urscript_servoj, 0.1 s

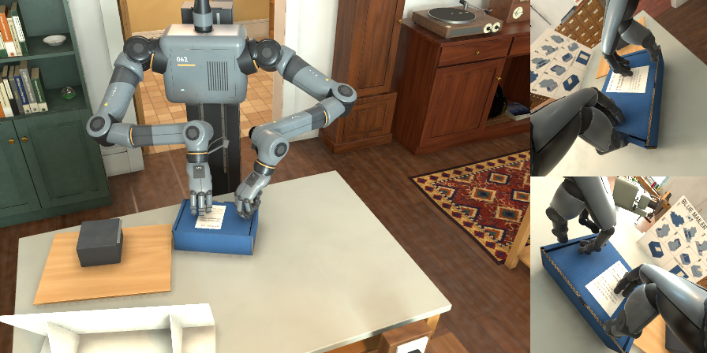R joints 45 29 -63 113 27 -93 68, 495 23 896, -15 -8 -99, 98 15 -16, 52, tips 17 11 124, 26 76 124, 6 83 124, -16 83 121. L joints 33 64 -45 119 65 -62 4, 521 168 893, -8 13 -99, -63 76 15, 21, tips 17 -28 124, 25 -65 124, 6 -66 125, -13 -40 67. Torso joints 664. Base. Camera 1665 203 1829, -81 1 -58, 0 100 1
servoj([0.7869, 0.5126, -1.0979, 1.9717, 0.4643, -1.6212, 1.1877]) # right
rq_move(116) # right
set_thumb([0.017, 0.011, 0.124]) # right
set_index([0.026, 0.076, 0.124]) # right
set_middle([0.006, 0.083, 0.124]) # right
set_ring([-0.016, 0.083, 0.121]) # right
servoj([0.5761, 1.1190, -0.7849, 2.0820, 1.1262, -1.0750, 0.0740]) # left
rq_move(199) # left
set_thumb([0.017, -0.028, 0.124]) # left
set_index([0.025, -0.065, 0.124]) # left
set_middle([0.006, -0.066, 0.125]) # left
set_ring([-0.013, -0.040, 0.067]) # left
set_torso([0.664])
set_base([0.000, 0.000, 0.0000])

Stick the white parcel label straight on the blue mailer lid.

servoj([0.8158, 0.5005, -1.0776, 1.8799, 0.4961, -1.5756, 1.1392]) # right
rq_move(102) # right
set_index([0.027, 0.087, 0.125]) # right
set_middle([0.006, 0.084, 0.125]) # right
set_ring([-0.015, 0.083, 0.121]) # right
servoj([0.5781, 1.1102, -0.7948, 2.0696, 1.1238, -1.0781, 0.0718]) # left
rq_move(191) # left
set_thumb([0.017, -0.029, 0.123]) # left
set_index([0.026, -0.072, 0.126]) # left
set_ring([-0.013, -0.040, 0.066]) # left
set_base([0.000, 0.000, -0.0003])
